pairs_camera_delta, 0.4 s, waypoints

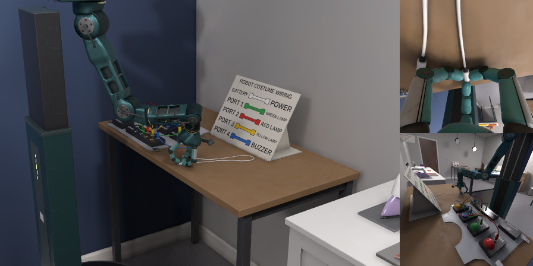R -75 127 2147, -30 92 24, -27 16 -95, 13, tips 0 -14 136, 12 7 136, -14 8 135. Base. Camera 825, 0 -94 -33

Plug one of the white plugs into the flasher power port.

position x=+2 y=-26 z=+4 rotation rx=+0.0 ry=+0.8 rz=-0.8 grip=-13 thumb thumb_x=+0 thumb_y=+3 thumb_z=-1 index index_x=-5 index_y=-3 index_z=-3 middle middle_x=+4 middle_y=-3 middle_z=-1 | base forward=+0 left=+0 turn_left=+0.0
